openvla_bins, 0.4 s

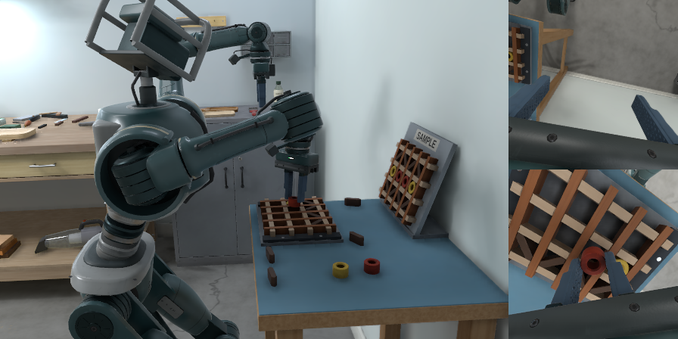R 108 71 1203, -4 98 22, -73 -17 66, 32. L 23 -219 1429, 3 96 29, -4 -29 96, 110. Base. Camera 491, -3 -96 -29

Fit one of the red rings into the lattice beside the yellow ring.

127 132 129 128 128 128 0 128 128 128 128 128 128 255 128 128 128
